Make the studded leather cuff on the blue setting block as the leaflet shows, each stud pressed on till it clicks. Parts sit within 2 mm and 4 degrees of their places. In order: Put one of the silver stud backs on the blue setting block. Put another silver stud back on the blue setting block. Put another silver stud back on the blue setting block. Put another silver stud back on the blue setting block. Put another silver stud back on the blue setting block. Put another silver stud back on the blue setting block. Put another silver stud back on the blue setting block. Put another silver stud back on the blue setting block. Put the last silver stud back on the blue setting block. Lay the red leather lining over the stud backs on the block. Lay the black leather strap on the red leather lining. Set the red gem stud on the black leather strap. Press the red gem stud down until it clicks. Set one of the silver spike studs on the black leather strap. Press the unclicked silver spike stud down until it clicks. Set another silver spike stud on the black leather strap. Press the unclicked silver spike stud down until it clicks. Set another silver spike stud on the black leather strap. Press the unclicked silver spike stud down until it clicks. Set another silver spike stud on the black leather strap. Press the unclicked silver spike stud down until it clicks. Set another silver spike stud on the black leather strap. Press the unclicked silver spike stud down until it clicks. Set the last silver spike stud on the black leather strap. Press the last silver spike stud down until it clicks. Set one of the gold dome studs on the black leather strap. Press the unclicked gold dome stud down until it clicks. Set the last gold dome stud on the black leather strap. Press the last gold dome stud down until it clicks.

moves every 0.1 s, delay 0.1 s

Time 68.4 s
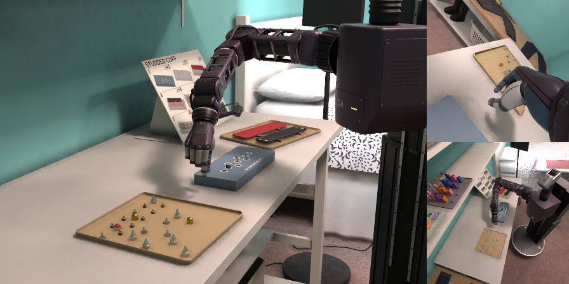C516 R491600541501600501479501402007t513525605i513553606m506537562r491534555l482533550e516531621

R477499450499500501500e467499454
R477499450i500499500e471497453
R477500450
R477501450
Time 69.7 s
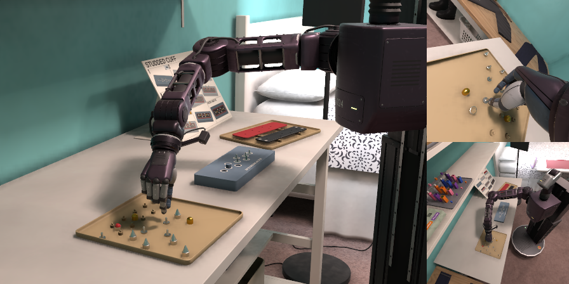C516 R473605504500600500479500402006t513526605i513552606m506537562r491534555l482533550e498536584

hold
R502499500
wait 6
R501503500
R501507501
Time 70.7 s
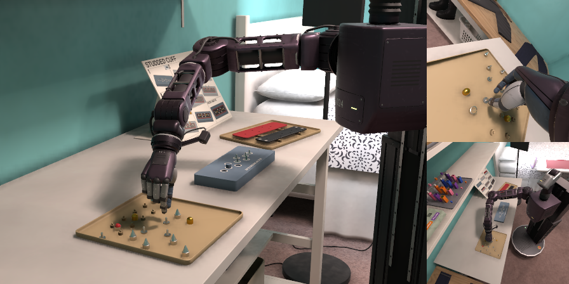C516 R473605504500600500479500402006t513526605i513552606m506537562r491534555l482533550e498536584

R501511501
R501512500
R501512500
R501509499500500500500
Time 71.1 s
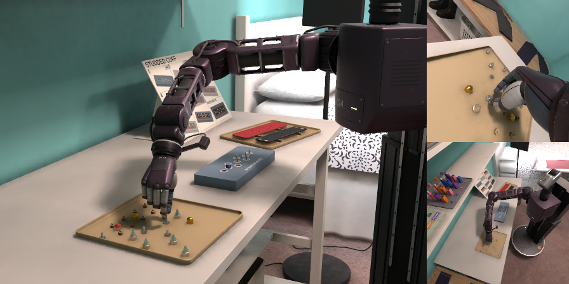C516 R473609504500600500479500402006t513526605i513552606m506537562r491534555l482533550e498539584

R501505499
hold
hold
Rt499506500i500494500
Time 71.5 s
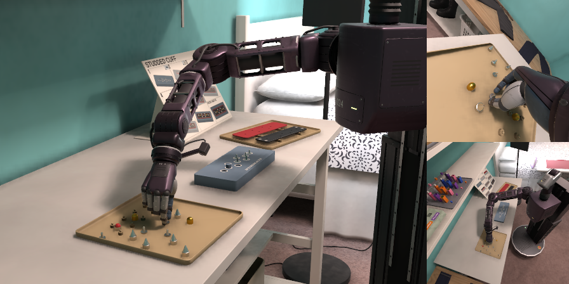C516 R473612504500600500479500402006t513526605i513552606m506537562r491534555l482533550e498541584

hold
Rt500506500i501494500
Rt500506499i501494499
Rt501503499i501496499
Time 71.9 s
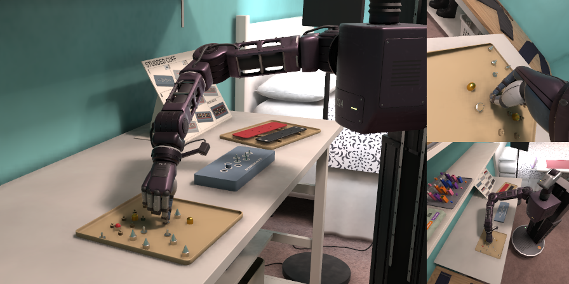C516 R473612504500600500479500402000t512532605i514547606m506537562r491534555l482533550e498541584

Rt501504498m500500499r500500499l500500499
Rm500500498r500500498l500500498
hold
Rt500503499m500500498
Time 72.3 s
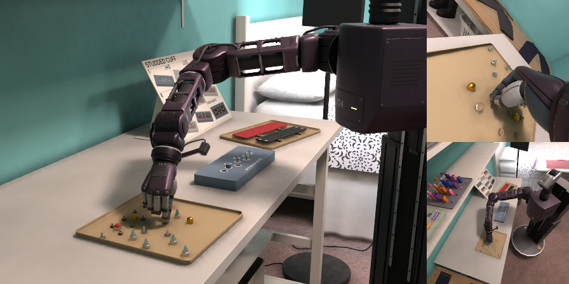C516 R473612504500600500479500402000t513532604i514546606m506537561r491534554l482533549e498541584

hold
R501496500e499495499
R501490500
R502481501
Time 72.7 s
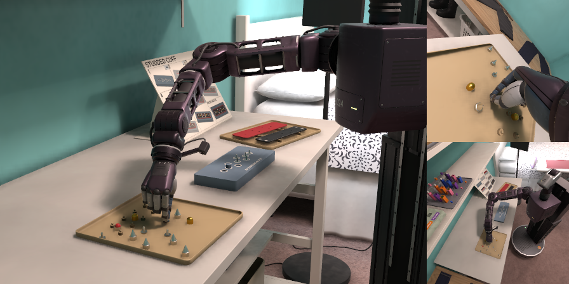C516 R473610504500600500479500402000t513532604i514546606m506537559r491534553l482533548e498539584

R504470505
R509467514
R515473527
R520484537
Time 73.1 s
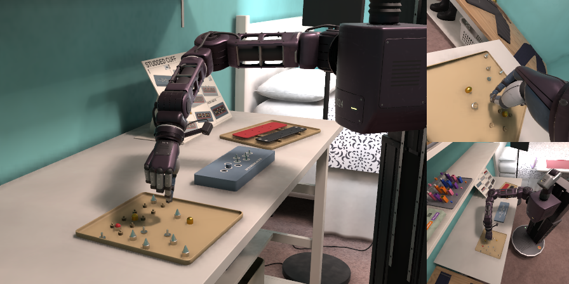C516 R475600508500600500479500402000t513532604i514546606m506537559r491534553l482533548e499533589

R524494544e517491543
R526501546
R526503547
R526503547
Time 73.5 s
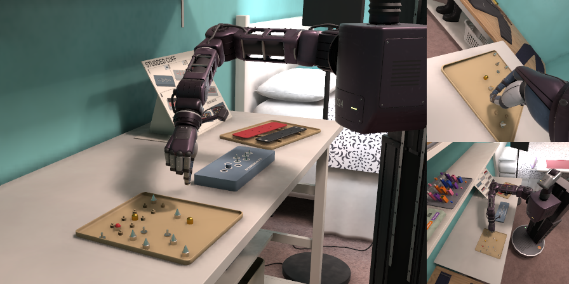C516 R486598529499600499479499402000t513532604i514546606m506537559r491534553l482533548e508530611

R527503548
R526502547
R526500547
R526499547
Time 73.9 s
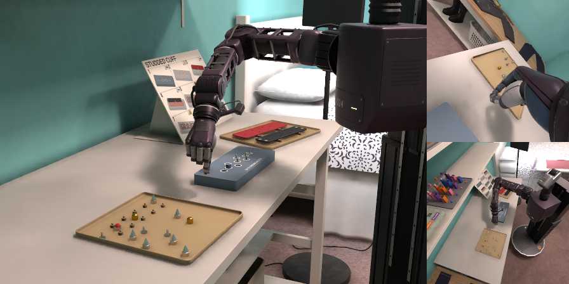C516 R497598549499600499479499402000t513532604i514546606m506537559r491534553l482533548e524531629

R526498548
R526497547
R526497547
R524499545
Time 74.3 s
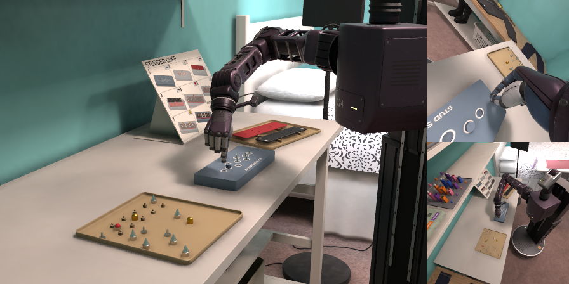C516 R508597568499600499479499402000t513532604i514546606m506537559r491534553l482533548e548534642

R522504542e555510513
R517508531
R510511518
R504510508
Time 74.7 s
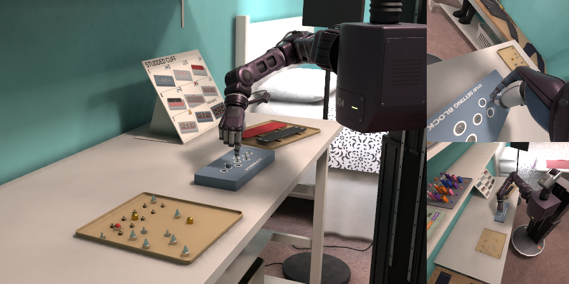C516 R515599582499600499479499402000t513532604i514546606m506537559r491534553l482533548e565537646

R501505502
hold
hold
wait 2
R499500498
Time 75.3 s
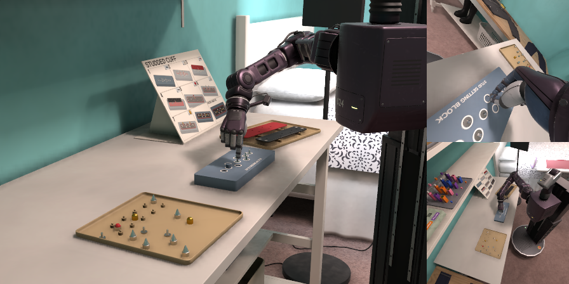C516 R515601583500600500479500402000t513532604i514546606m506537559r491534553l482533548e566537646

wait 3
R500500499
hold
hold
R500503499
R500507499
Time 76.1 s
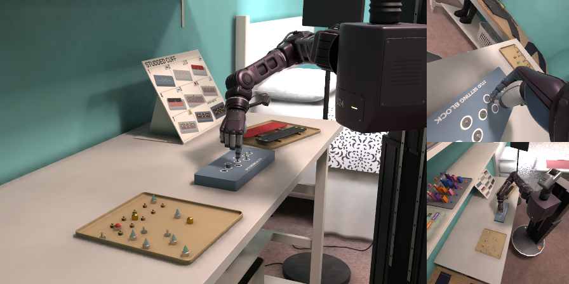C516 R515601582500600500479500402000t513532604i514546606m506537559r491534553l482533548e565537646

R500509499
R500509498
R500508498
R500507499
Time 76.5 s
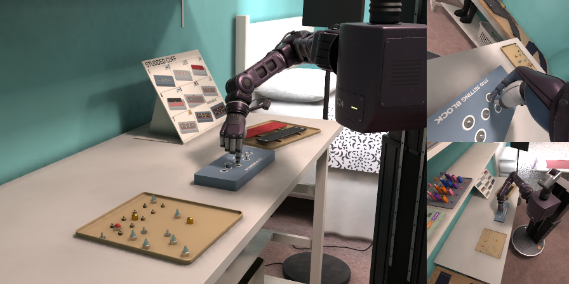C516 R515605582500600500479500402000t513532604i514546606m506537559r491534553l482533548e563536646

hold
R500501499
hold
hold
Rt500501500i500498499
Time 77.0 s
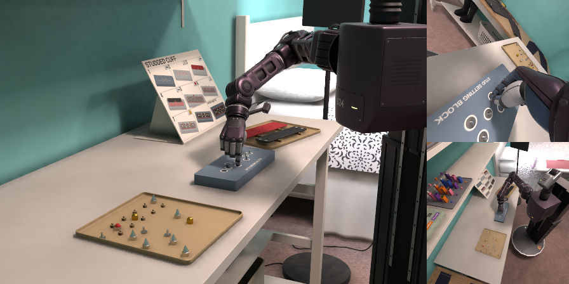C516 R515606582500600500479500402000t513532604i514546606m506537559r491534553l482533548e563536646

Rt500501500i500501500
Rt500498500i500502500
Rt500496500i500504500
Rt500492500i499509500m500500501r500500501
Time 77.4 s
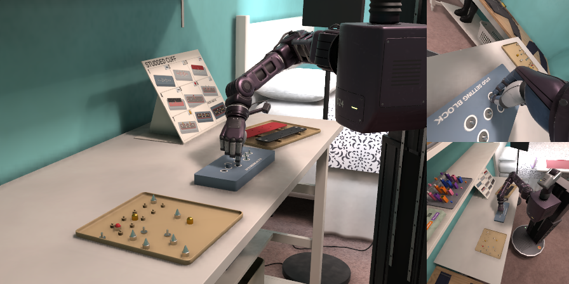C516 R515606582500600500479500402000t512531605i514547606m506537559r491534553l482533548e563536646

Rt500494500m500500502l500500501
Ri499505500
Rr500500501l501500501
Rm500500501l501500501
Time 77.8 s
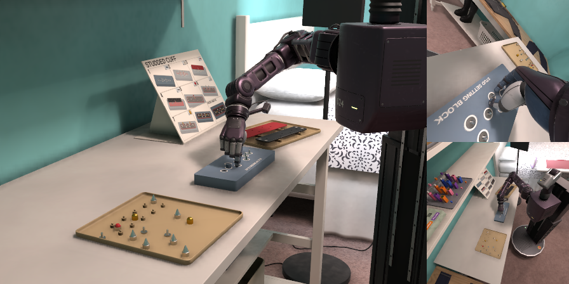C516 R515606582500600500479500402009t512524604i513555606m506537562r491534555l482533550e563536646

Ri500499500r500500501
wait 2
R500494499
R499488497
R495486486
R490488474
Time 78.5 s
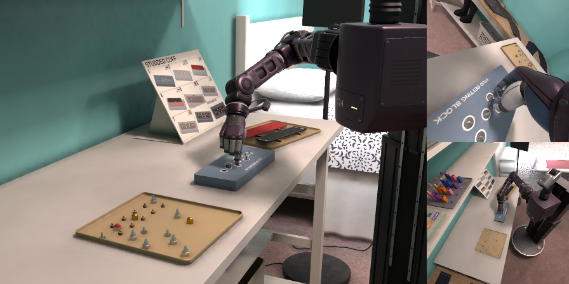C516 R515604582500600500479500402008t512524604i513554606m506537562r491534555l482533550e563536646

R484493461
R480497452t500501500
R478499447
R478499445i500499500
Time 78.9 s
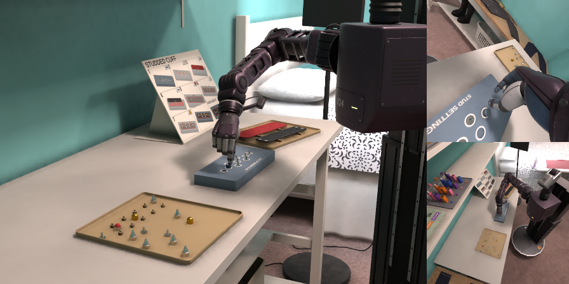C516 R507600565500600500479500402008t512525604i513554606m506537562r491534555l482533550e539533639

R478499446
R478500447
R479500447
R479500447e458498453
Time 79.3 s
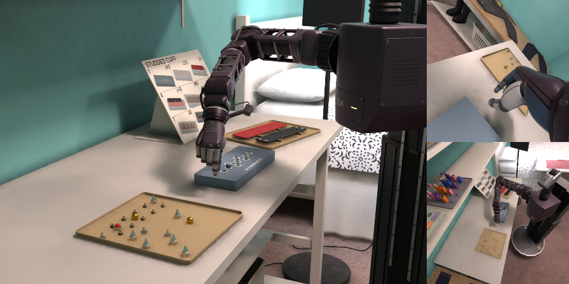C516 R499600546501600500479500402007t512525604i513553606m506537562r491534555l482533550e522532627

R478500447
R477499446t500501500
R478500447
R478500447i500498500
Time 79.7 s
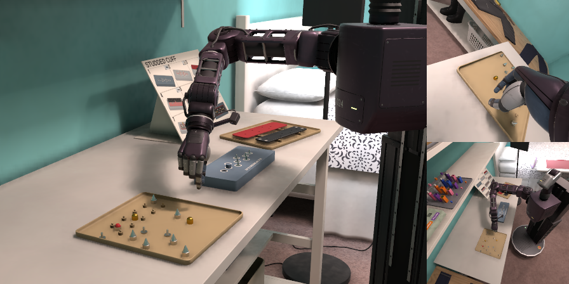C516 R490600524501600500479500402007t512526604i513553606m506537562r491534555l482533550e506532607

R478500447i500499500
R479501448
R480504452e491506452
R482508458e494508454
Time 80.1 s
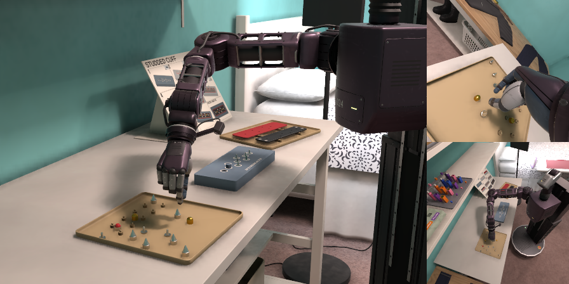C516 R479601500501600500479500402006t513526604i513552606m506537562r491534555l482533550e497534581

R487511471
R493512485
R498507495
hold
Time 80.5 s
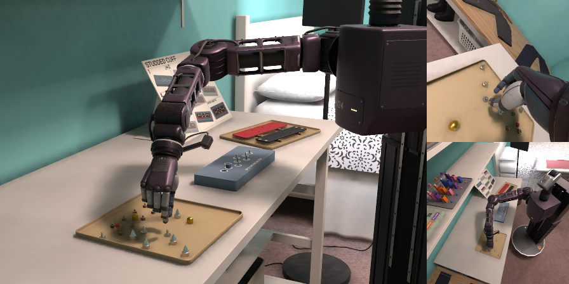C516 R475605489501600500479500402006t513526604i513552606m506537562r491534555l482533550e496538572

hold
hold
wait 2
R501500501
hold
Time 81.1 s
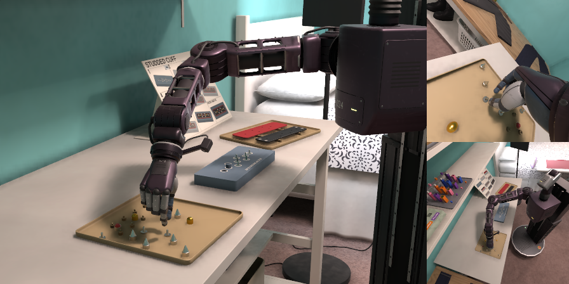C516 R475606489500600500479500402006t513526604i513552606m506537562r491534555l482533550e496538572

hold
R502499499
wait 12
R502503499
R502506499
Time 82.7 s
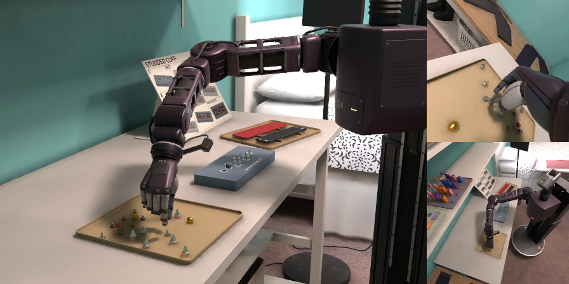C516 R475606489500600500479500402006t513526604i513552606m506537562r491534555l482533550e496538572

R501510499
R501512499
R502511499
R502508499
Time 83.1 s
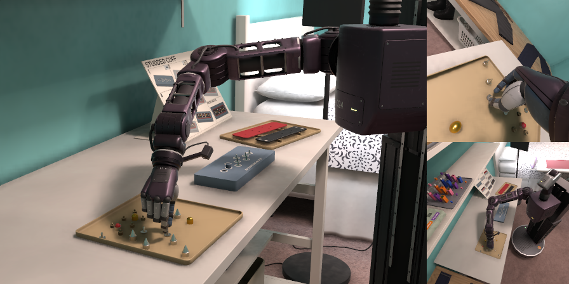C516 R475610489500600500479500402006t513526604i513552606m506537562r491534555l482533550e497541571

R501505500
hold
hold
Rt500505500i500494500
R501499499
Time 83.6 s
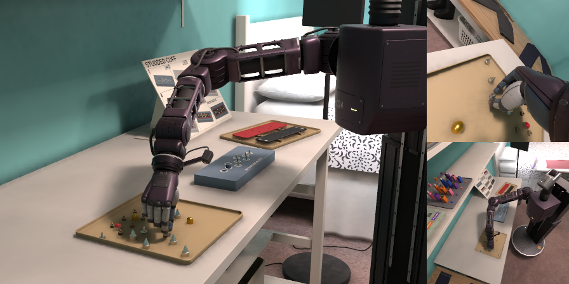C516 R475612489500600500479500402006t513526604i513552606m506537562r491534555l482533550e497542571

Rt500505500i501494500
Rt500505500i501494499
hold
Rt500502499
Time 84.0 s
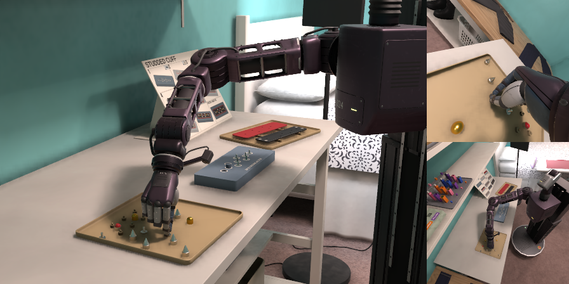C516 R475612489500600500479500402000t513531605i514546606m506537562r491534555l482533550e497542571

Rt500503499m500500499r500500499l500500499
Rm500500498r500500498
Rt501503499l500500498
Rm500500498r500500498
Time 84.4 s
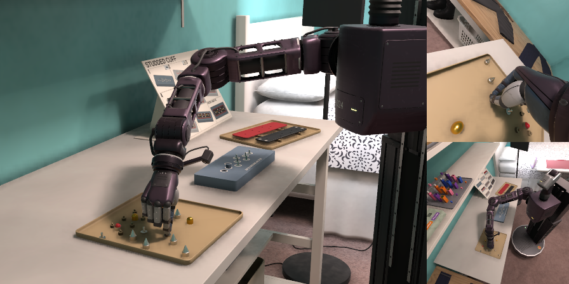C516 R475612489500600500479500402000t512531605i514545606m506537561r491534554l482533549e497542571

R501496500
R501491500
R502481502
R504469505
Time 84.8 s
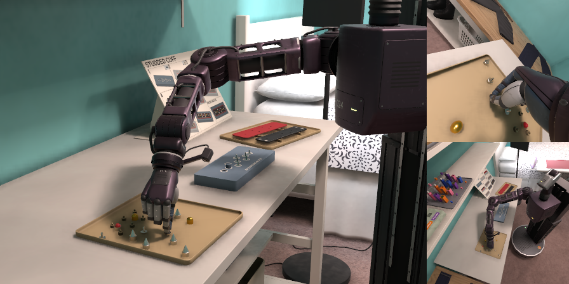C516 R475609490500600500479500402000t513531605i514545606m506537559r491534553l482533548e497540572

R507465516e500474522
R511471530
R515482541
R518492548
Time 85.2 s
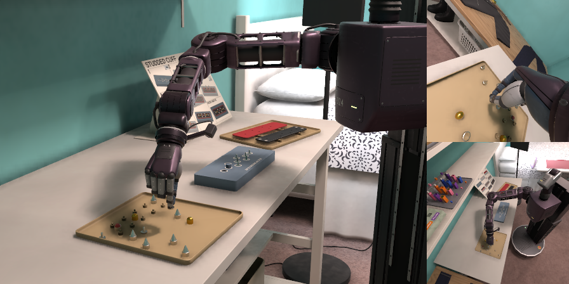C516 R477598496499600500479500402000t513531605i514545606m506537559r491534553l482533548e497532580

R518497551501500499500
R519500551
R519500550
R519500551
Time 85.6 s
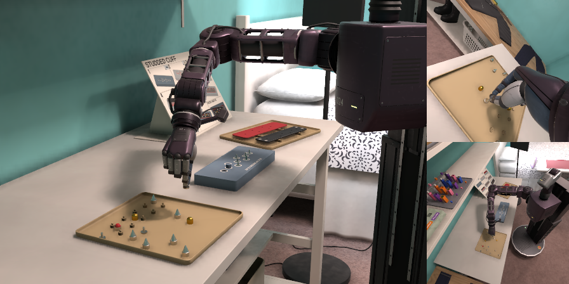C516 R485596519500600500479500402000t513531605i514545606m506537559r491534553l482533548e505530606

R519500552
R519500552
R519500552
R519500552
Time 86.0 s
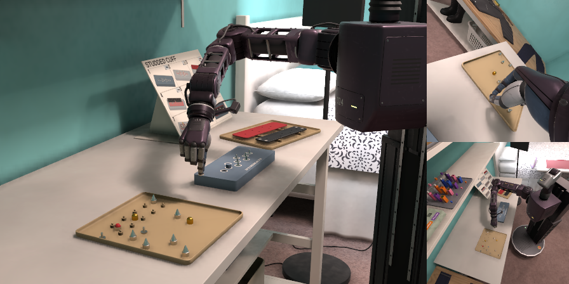C516 R492595538500600500479500402000t513531605i514545606m506537559r491534553l482533548e516531621

R518500551
R518501551
R518501551
R519501552e556508526
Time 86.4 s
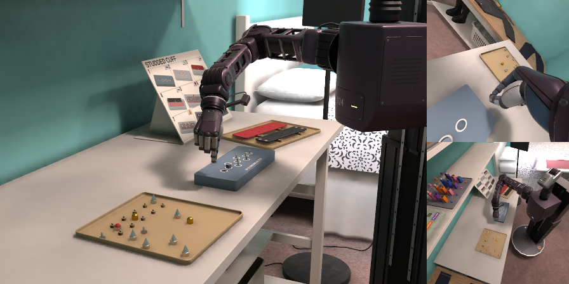C516 R500595560500600500479500402000t513531605i514545606m506537559r491534553l482533548e535532637

R517503549e554509519
R516507545e548510513
R511510534
R507512519
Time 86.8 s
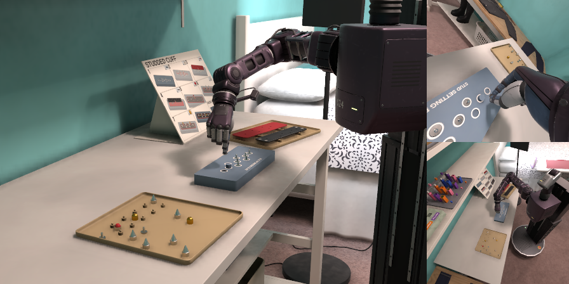C516 R508597582500600500479500402000t513531605i514545606m506537559r491534553l482533548e560536646

R503511508
hold
R500501500
hold
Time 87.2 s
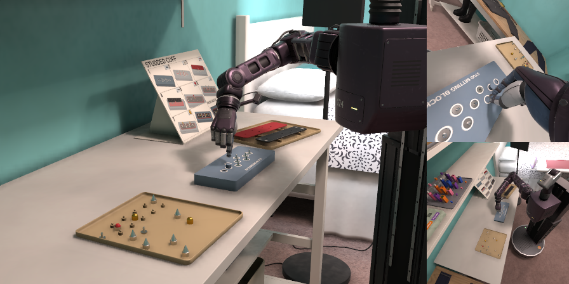C516 R509601586500600500479500402000t513531605i514545606m506537559r491534553l482533548e562536646

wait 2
R500500499
R499500499
R499500498
R499500498
hold
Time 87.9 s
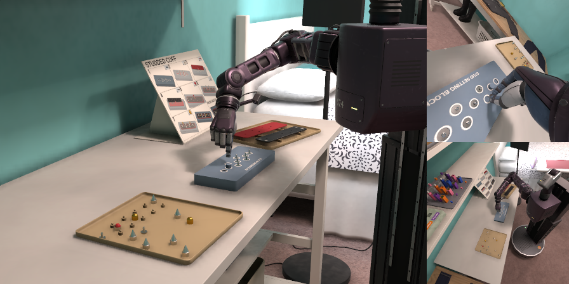C516 R509600585500600500479500402000t513531605i514545606m506537559r491534553l482533548e561536646

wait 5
R500504499
R500507499
R500509499
R500508499499500501500
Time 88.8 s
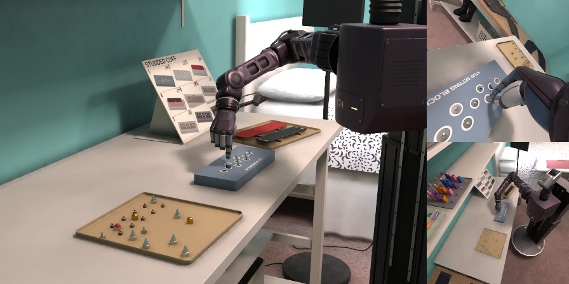C516 R509602585500600500479501402000t513531605i514545606m506537559r491534553l482533548e560536646

R500508499
R500507499
hold
hold
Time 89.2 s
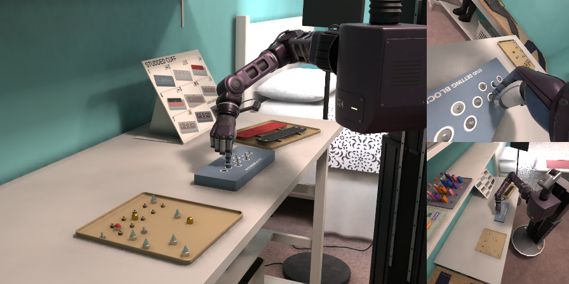C516 R508606585500600499479499402000t513531605i514545606m506537559r491534553l482533548e559536645

hold
Rt500501499i500498499
Rt499500500i500499500
Rt500498500i500502500
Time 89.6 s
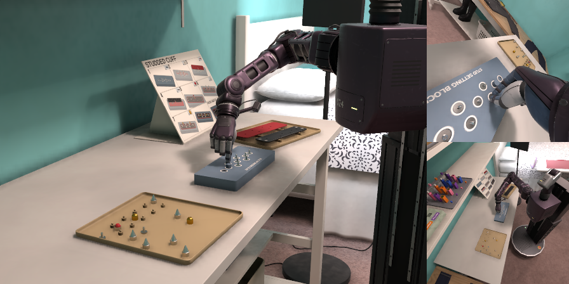C516 R508606585500600499479499402000t513531604i514545606m506537559r491534553l482533548e559536645

Rt500496500i499504500
Rt500492500i499510499m500500501r500500501l500500501
Rt500495500i499508500m500500502r500500502
hold
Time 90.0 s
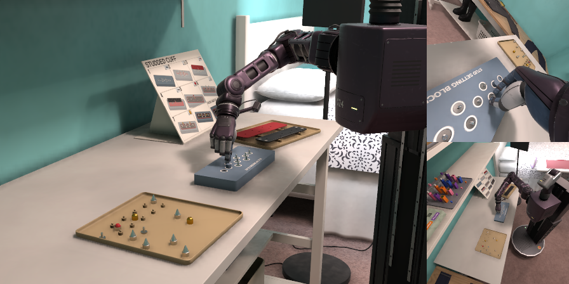C516 R508606585500600499479499402008t512524605i513553605m506537560r491534553l482533548e559536645

Rl501500501
Rm499500501r500500501l501500501
hold
Rl500500501
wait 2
R500495499
R499490497
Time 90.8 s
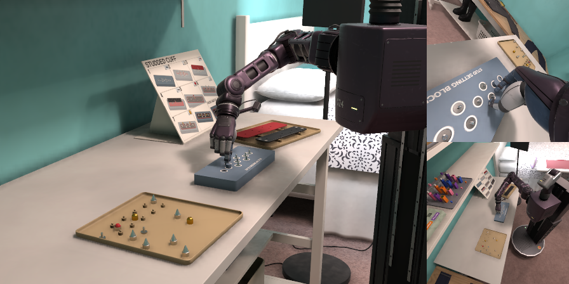C516 R508606585500600499479499402009t513524605i513554606m505537562r491534555l482533550e559536645

R496488489500501500500
R491489479t500501500i500499500
R484492467500502499500
R479496458
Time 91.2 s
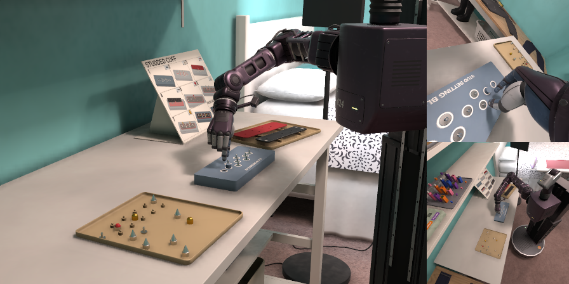C516 R505601578500600500477500403008t513525605i513554606m505537562r491534555l482533550e552535644

R478499453500502500500
R477499451500503501500e448492476
R477499451500503501500e449491470
R478499451500503500500
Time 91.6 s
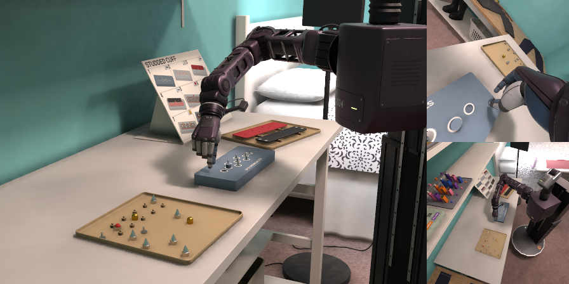C516 R496600561500600500474500403008t513525604i513554606m505537562r491534555l482533550e536533637

R478500451500503500500
R477500451500503501500t500501500
R477500452500503501500
R478500452500503500500i500499500
